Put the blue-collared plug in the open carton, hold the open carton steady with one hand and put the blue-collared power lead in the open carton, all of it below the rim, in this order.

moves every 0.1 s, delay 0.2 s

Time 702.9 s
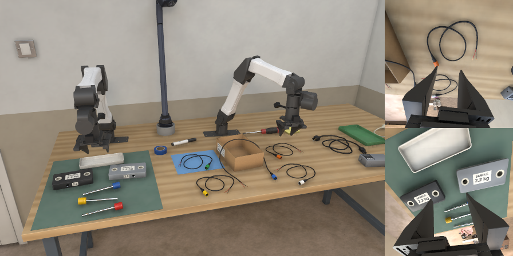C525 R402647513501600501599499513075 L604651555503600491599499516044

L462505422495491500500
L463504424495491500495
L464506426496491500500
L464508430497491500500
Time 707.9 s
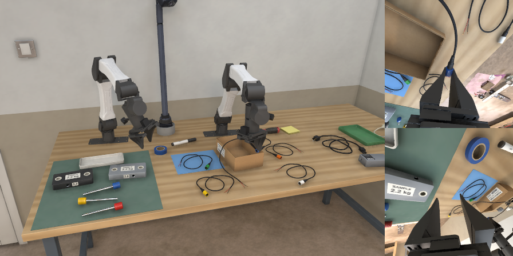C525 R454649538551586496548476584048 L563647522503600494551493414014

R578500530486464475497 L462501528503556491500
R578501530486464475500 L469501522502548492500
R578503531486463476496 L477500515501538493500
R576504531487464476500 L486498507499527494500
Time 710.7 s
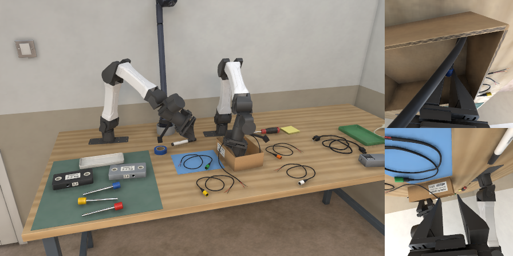C525 R501648557579556525469501595037 L549671534474596487505488401014

hold
L498508502
L498508503502499503510
L498508503502499502509
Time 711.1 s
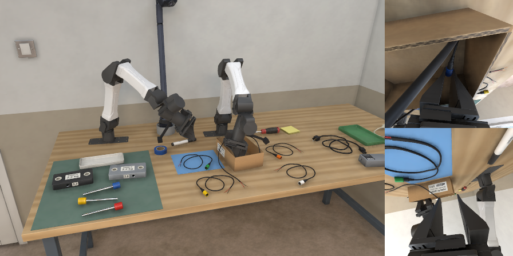C525 R501648557579556525469501595037 L549671533472595484506485401014

hold
hold
L499505503
L500495501500499502500
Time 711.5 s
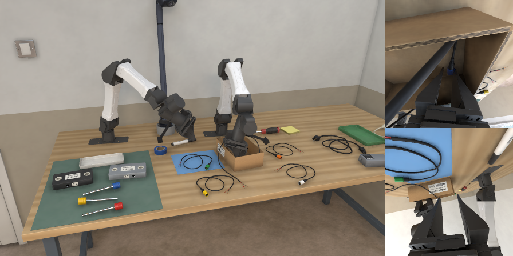C525 R501648557579556525469501595037 L549671533471595484506485401023

L500482499499499501500
L501465498498499501500
L501447498497499500500
L500433497496500499500
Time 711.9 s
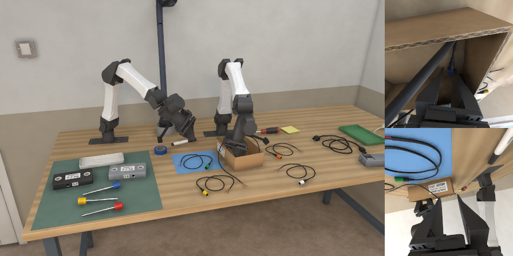C525 R501648557579556525469501595037 L549670533471595485506486401023

R508499501 L498429497497502497500
R514499503500499498500 L494443497503507495500
R523499506 L489463496509512492500
R538498512 L483482491514519487500
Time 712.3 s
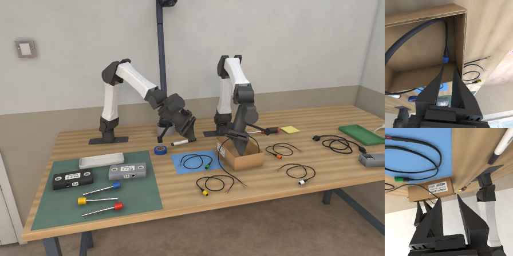C525 R501648557579556525469501595037 L549654529472594480505480402023

R552496518499499498500 L477497484518525483500
R563495521498499497500 L475507479519529479500
R567496522 L475509476518530477500
R562501520498500497500 L478507476514530476500
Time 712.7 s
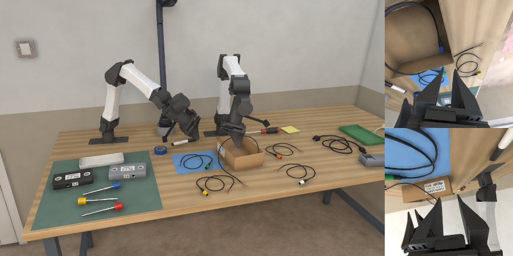C525 R510648561579555528466501594037 L543649524479597491487489401023

R553506516 L482508478511528477500
R540510510 L489514484510523480500
R529511505 L495522490510518484500
R520509501500503500500 L501531496
